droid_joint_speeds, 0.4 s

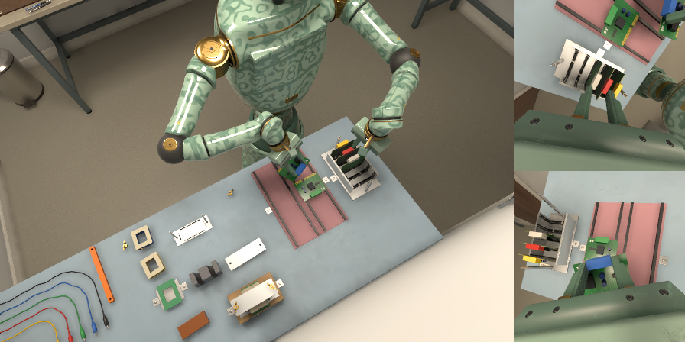R joints 79 56 -88 136 72 -82 90, 423 -149 132, 47 27 -84, 34 -93 -10, 43. L joints 80 15 -66 81 131 -134 35, 489 47 173, -14 -9 -99, -97 -20 16, 26. Torso joints 362. Base. Camera 809 -456 1175, -39 16 -91, 50 86 -7

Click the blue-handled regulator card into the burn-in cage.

[-0.03, -0.14, 0.05, -0.09, -0.43, 0.47, -0.42, 0.70, 0.16, -0.02, -0.01, -0.36, 0.36, 0.12, 0.27, 0.76, -0.001, 0.000, 0.000, 0.000]
